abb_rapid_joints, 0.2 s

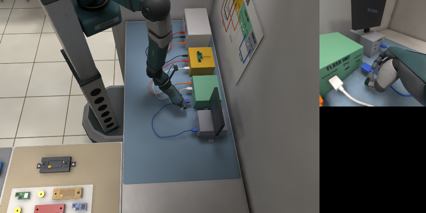R joints 71 76 111 -56 42, 253 -461 33, 48 -16 -86, -24 -97 5, 6, tips 18 31 107, 18 60 108, 7 44 63. Torso joints 847. Base. Camera -171 -873 1076, 26 39 -88, 85 -53 1
MoveAbsJ [71.2,76.3,110.8,-56.2,42.2], vmax, fine, tool0;
g_MoveTo 6.3;
Set_thumb [17.9,31.0,106.6];
Set_index [18.4,60.4,107.6];
Set_middle [6.6,44.4,63.1];
Set_torso [847.4];
Set_base [0.0,0.0,0.0];

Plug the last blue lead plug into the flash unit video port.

MoveAbsJ [71.0,75.2,110.0,-52.3,41.5], vmax, fine, tool0;
g_MoveTo 2.6;
Set_thumb [17.8,32.8,104.8];
Set_index [19.4,56.1,106.0];
Set_middle [6.6,44.5,63.1];
